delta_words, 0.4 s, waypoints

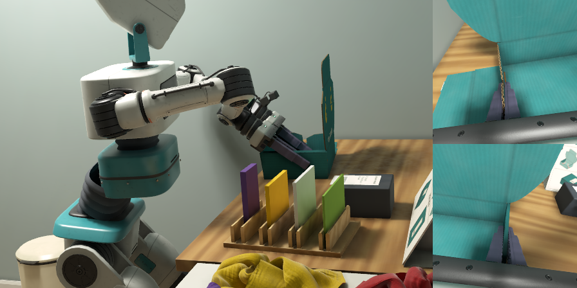R 212 504 1840, 78 60 -19, -25 1 -97, 9. L 253 532 2097, 75 64 -20, -26 0 -97, 2. Base. Camera 552, -2 23 97, 100 8 0

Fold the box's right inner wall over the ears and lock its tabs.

R right 1 down 1 away 1 tipaway 0 close 2 L down 11 cw 1 tipright 1 close 2 B500500500
